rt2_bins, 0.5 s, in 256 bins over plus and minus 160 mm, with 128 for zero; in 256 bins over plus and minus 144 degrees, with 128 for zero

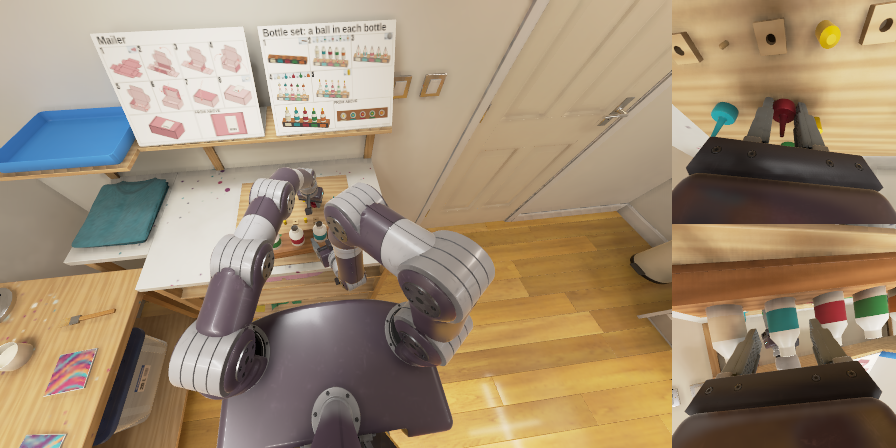R 406 -16 109, 83 28 -48, -32 95 0, 68. L 633 8 25, 25 -8 -97, 30 95 0, 31. Base. Camera 13 -9 806, 54 -7 -84, -13 -99 0

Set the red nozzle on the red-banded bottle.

0 122 155 169 128 128 125 69 85 144 182 129 129 128 194 128 128 128
